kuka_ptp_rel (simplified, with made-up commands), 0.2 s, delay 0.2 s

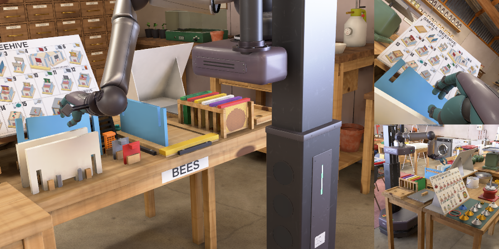R joints -34 85 43 97 39 -103 -32, 423 396 151, 62 1 -78, 78 -1 62, 21, tips 18 41 123, 23 78 125, 6 77 124, -10 40 66, -21 39 59. Torso joints 812. Base. Camera -789 969 501, 74 -62 -28, -65 -76 -5

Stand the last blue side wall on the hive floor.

PTP_REL {A1 7.56, A2 -3.96, A3 4.79, A4 0.07, A5 5.27, A6 12.00, A7 -7.18}
GRIP(39.8)
